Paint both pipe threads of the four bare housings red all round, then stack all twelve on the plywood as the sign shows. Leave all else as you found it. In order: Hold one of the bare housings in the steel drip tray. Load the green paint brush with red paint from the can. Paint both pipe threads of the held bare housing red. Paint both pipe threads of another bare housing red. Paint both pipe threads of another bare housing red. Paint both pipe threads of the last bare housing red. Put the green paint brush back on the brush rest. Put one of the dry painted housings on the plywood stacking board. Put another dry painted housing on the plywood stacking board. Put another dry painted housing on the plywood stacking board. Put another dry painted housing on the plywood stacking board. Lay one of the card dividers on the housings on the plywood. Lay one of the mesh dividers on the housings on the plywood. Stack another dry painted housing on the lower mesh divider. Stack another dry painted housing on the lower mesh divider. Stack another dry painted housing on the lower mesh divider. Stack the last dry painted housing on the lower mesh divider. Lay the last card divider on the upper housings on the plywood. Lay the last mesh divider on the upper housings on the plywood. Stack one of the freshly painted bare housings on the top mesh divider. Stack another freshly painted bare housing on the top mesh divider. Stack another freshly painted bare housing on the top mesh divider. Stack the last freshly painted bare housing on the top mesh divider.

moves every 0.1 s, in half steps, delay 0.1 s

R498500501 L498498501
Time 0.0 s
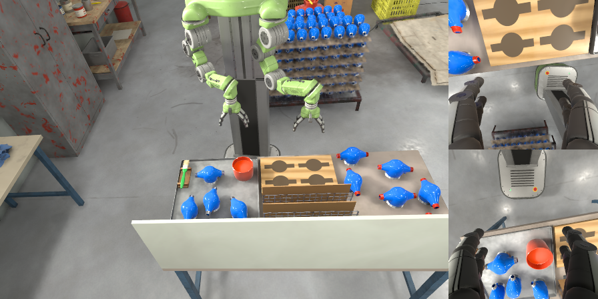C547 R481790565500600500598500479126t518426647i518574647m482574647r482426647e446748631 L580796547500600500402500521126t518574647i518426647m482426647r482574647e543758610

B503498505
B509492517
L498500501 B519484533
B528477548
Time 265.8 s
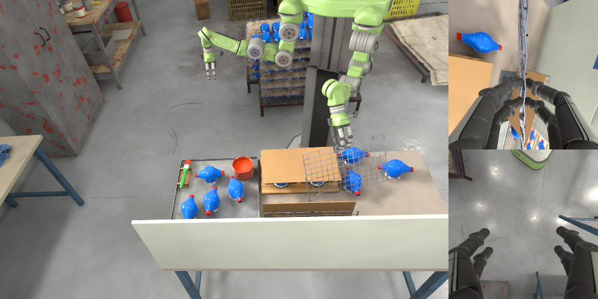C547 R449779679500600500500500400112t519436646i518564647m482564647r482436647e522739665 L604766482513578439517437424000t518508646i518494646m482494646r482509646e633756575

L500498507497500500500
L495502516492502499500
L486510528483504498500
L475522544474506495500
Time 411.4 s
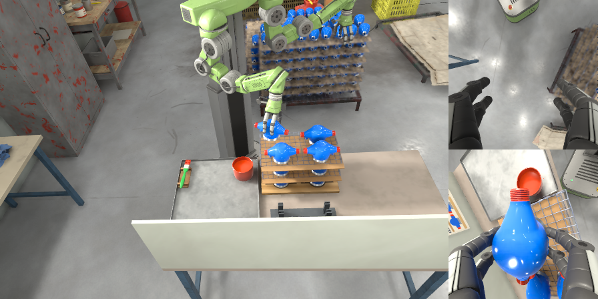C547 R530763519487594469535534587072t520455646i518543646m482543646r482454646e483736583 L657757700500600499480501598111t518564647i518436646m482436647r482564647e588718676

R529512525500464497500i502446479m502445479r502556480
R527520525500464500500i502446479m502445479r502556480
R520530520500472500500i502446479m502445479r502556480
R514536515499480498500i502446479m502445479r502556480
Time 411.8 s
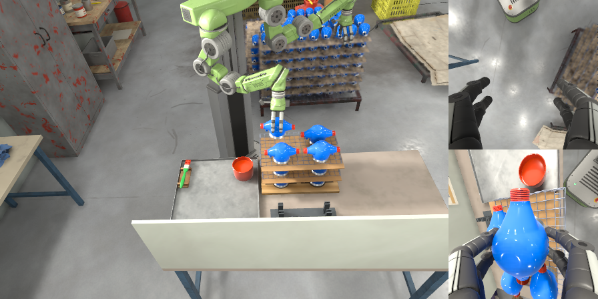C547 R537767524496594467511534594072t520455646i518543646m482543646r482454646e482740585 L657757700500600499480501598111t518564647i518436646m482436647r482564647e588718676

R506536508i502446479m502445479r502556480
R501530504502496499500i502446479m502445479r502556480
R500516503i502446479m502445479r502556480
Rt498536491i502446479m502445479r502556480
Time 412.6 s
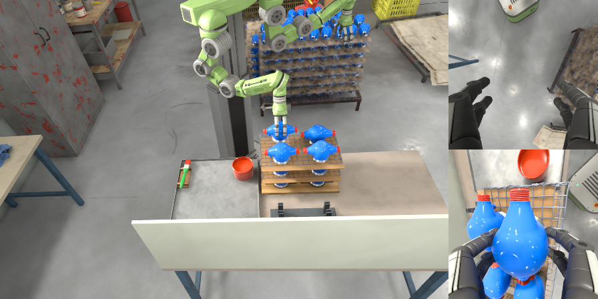C547 R539775526498594467505533594072t519455646i518543646m482543646r482454646e480744586 L657757700500600499480501598111t518564647i518436646m482436647r482564647e588718676

R496496501i502446479m502445479r502556480
R495508504i502446479m502445478r502556480
R496520505i502446479m502445478r502556480
R496532505i502446479m502445478r502556480
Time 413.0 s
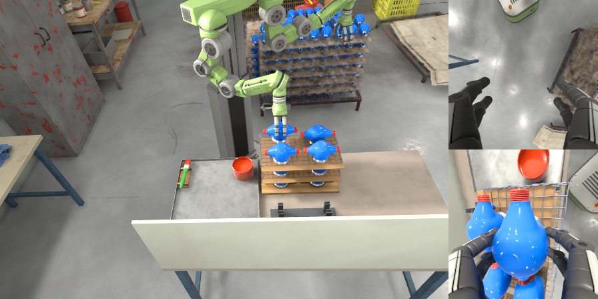C547 R539777526498594467505533594072t519455646i518543646m482543646r482454646e480746587 L657757700500600499480501598111t518564647i518436646m482436647r482564647e588718676

R495536504i502446479m502445478r502556480
R494532502i502446479m502445478r502556480
R497520502i502446479m502445478r502556480
R498508501i502446479m502445478r502556480
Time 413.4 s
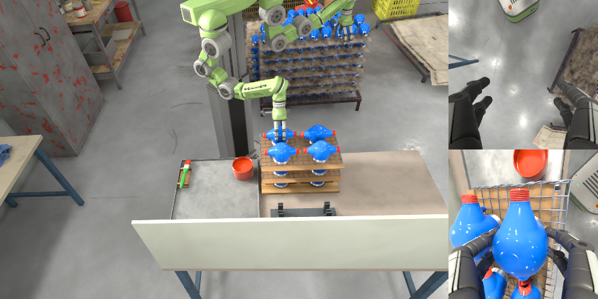C547 R538785527498594467505533594072t519455646i518543646m482543646r482454646e478749588 L657757700500600499480501598111t518564647i518436646m482436647r482564647e588718676

Ri502446479m502445478r502556480
Ri502446479m502445478r502556480
Ri502446479m502445478r502556480
R496502501t499528495i502457488m502457488r502544489
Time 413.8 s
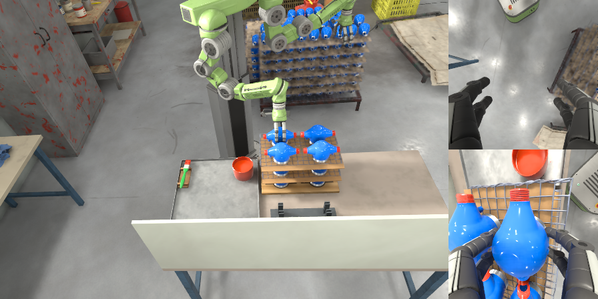C547 R539785527498594467505533594072t519455646i518543646m482543646r482454646e478749588 L657757700500600499480501598111t518564647i518436646m482436647r482564647e588718676

R496500501t500510499i501485498m501484498r501516499
R497496502t500499500i500500501m500501500r500500501
R498492504t500499500i500501500m500501500r500499500
R498484507t500499500i500501500m500501500r500499500
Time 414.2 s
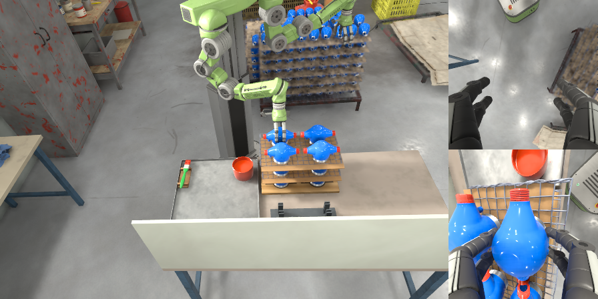C547 R539785527498594467505533594076t519453646i518545647m482545646r482452647e478749588 L657757700500600499480501598111t518564647i518436646m482436647r482564647e588718676

R497472510t500499500i500501500m500501500r500499500
R497462512t500496500i500507500m500506500r500496500
R496448521t500489500i500512500m500512500r500489500
R492438526t499485500i500516500m500516500r500484500
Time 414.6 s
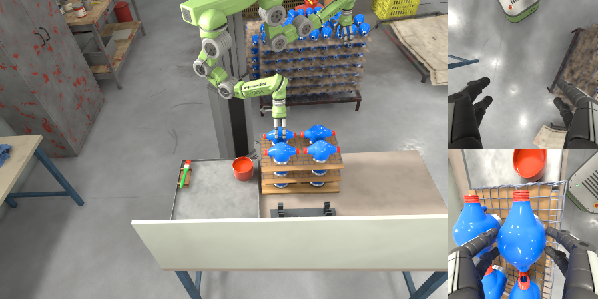C547 R539777530499594467505533594088t519447646i518551647m482550647r482447647e478746588 L657757700500600499480501598111t518564647i518436646m482436647r482564647e588718676

R481442532i500513500m500514500r500488500
R468454537m500508500r500494500
R454468545t500499500
R445478550e451496527 Le500498500
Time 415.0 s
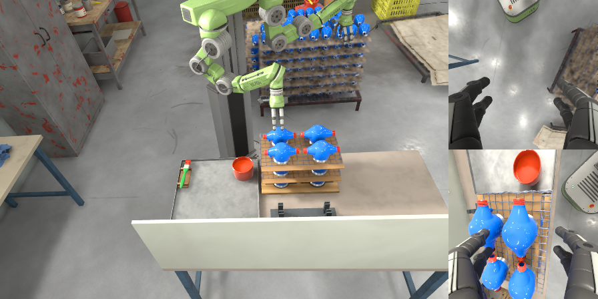C547 R533767537499594467505533594112t518436646i518563647m482563647r482436647e473741592 L657757700500600499480501598111t518564647i518436646m482436647r482564647e588718676

R449486542
R463492528
R481496515
hold
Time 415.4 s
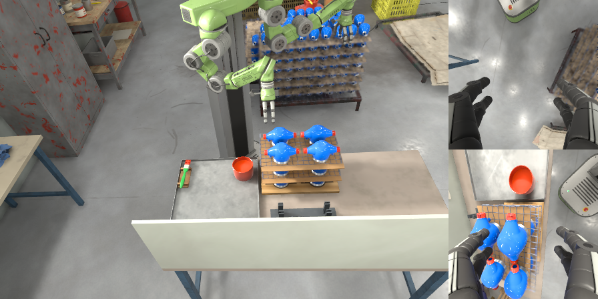C547 R526764544499594467505533594112t518436646i518563647m482564647r482436647e465741596 L657757700500600499480501598111t518564647i518436646m482436647r482564647e588717675

hold
hold
hold
hold
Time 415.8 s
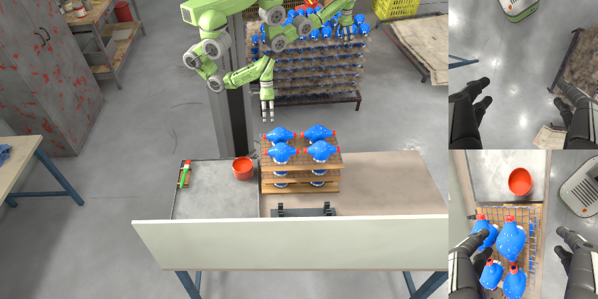C547 R526765544498594467505533594112t518436646i518563647m482564647r482436647e465740596 L657757700500600499480501598111t518564647i518436646m482436647r482564647e588717675

B497503500
B488512500
R497498502 B477523500
B468532500
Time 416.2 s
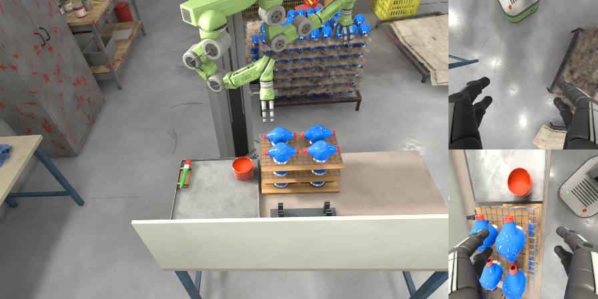C547 R526765546498595468505532595112t518436646i518563647m482564647r482436647e465740602 L657756702500600500480500598111t518564647i518436646m482436647r482564647e588717682

B464536500
B465535500
B472527500
B484516500
